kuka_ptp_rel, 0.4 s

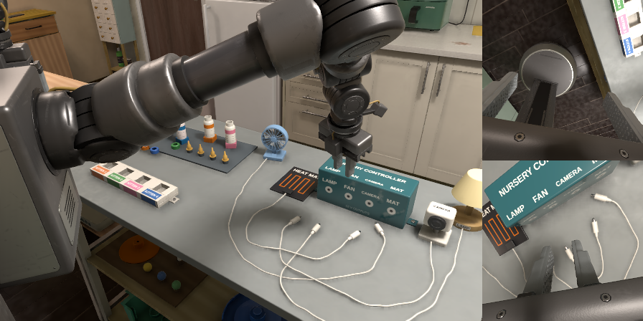R joints 44 128 -79 111 -41 6 -27, 162 -737 184, 20 -19 -96, -93 -35 -13, 25. L joints 140 -6 -105 103 -56 44 -154, 383 -54 365, 0 0 -100, 0 -100 0, 110. Torso joints 738. Base. Camera -494 -328 665, 83 -21 -52, -27 -96 -5

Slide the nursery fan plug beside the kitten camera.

R: PTP_REL {A1 4.48, A2 -5.05, A3 -19.87, A4 -15.00, A5 17.45, A6 8.55, A7 -35.04}
L: PTP_REL {A1 -0.02, A2 -0.02, A3 -0.04, A4 -0.06, A5 0.00, A6 0.01, A7 -0.05}
